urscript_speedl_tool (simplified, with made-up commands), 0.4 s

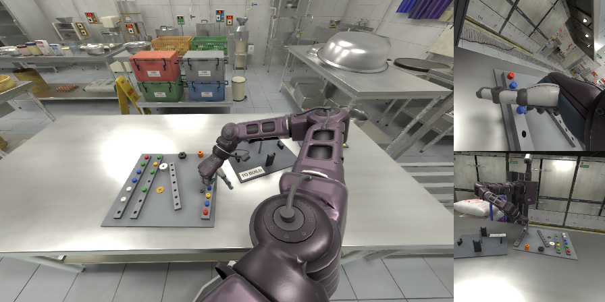R -63 472 309, -13 98 -12, -71 -17 -68, 11, tips 80 1 79, 16 25 78, 4 24 66, -8 32 50, -18 32 46. Base. Head -52 44. Camera 531, 0 70 72, 100 0 0

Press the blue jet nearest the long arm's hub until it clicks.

speedl(in_tool([0.007, -0.006, 0.033, -0.25, 0.00, 0.00]), a=5)
rq_move(245)
set_thumb([0.033, 0.024, -0.057])
set_index([0.000, 0.003, -0.021])
set_middle([0.000, 0.013, -0.018])
set_ring([0.000, 0.000, 0.000])
set_little([0.000, 0.000, 0.000])
set_base([0.000, 0.000, 0.000])
set_head([0.00, 0.00])
